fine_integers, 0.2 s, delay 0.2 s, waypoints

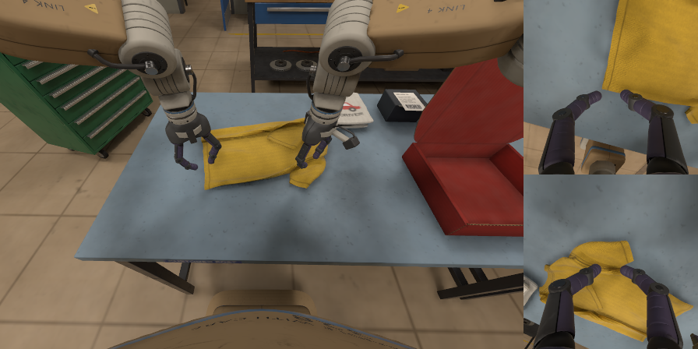R 462 -131 90, 8 -2 -100, -64 76 -7, 28, tips 0 -23 146, 0 22 147. L 453 157 88, 2 -3 -100, 44 -90 3, 27, tips 0 23 146, 0 -21 146. Base. Head 0 52. Camera 105 0 485, 61 0 -79, 0 -100 0
46230,-13072,9044,-10513,28836,-777,2812,0,-2260,14629,0,2211,14662,45263,15705,8760,30325,7022,143,2743,0,2255,14590,0,-2148,14626,0,0,0,-10,9072

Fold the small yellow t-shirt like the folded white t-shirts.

44357,-12722,8529,-8972,29869,-205,2785,0,-2263,14625,0,2162,14661,44065,14931,8443,30924,4876,44,2767,0,2290,14585,0,-2159,14621,-36,-12,0,-13,9066
